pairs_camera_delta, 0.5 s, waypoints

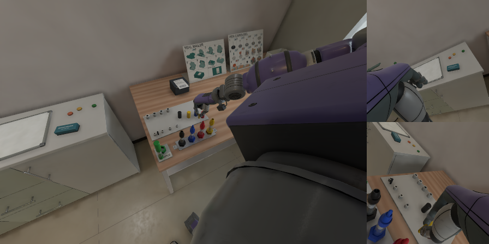R 80 -40 607, -3 62 78, -81 -47 34, 0, tips 15 38 124, 16 55 126, 7 44 63, -10 42 56. L -469 72 114, 0 64 77, 71 54 -45, 96, tips 15 12 123, 21 -106 124, 4 -106 125, -13 -107 122. Base. Head -45 50. Camera 578, 0 -64 -77

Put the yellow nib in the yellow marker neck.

R: position x=+68 y=-1 z=-21 rotation rx=+0.3 ry=+5.1 rz=+7.5 grip=+1 thumb thumb_x=+1 thumb_y=+13 thumb_z=-4 index index_x=+2 index_y=-13 index_z=-5 middle middle_x=+0 middle_y=+0 middle_z=-1 ring ring_x=+0 ring_y=+0 ring_z=+0 | L: position x=+0 y=+0 z=+0
